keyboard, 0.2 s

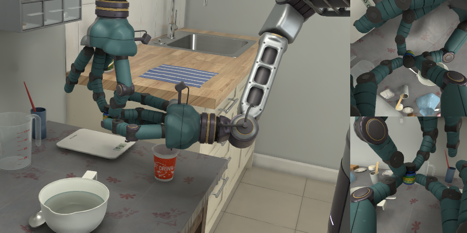R -135 446 1153, -100 0 6, 6 0 100, 26, tips 0 -28 231, 37 125 232, 0 26 235, -37 125 232. L -150 403 1155, -1 100 -4, 63 -2 -77, 25, tips 0 29 232, 37 -157 212, 0 -24 234, -37 -157 212. Camera 641, 2 34 94, 100 -7 0

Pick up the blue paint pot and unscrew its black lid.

R> x15 L> d1 s1 q18 j1 x15 thumb 0 -2 0 index 0 6 4 middle 0 2 0 ring 0 6 4
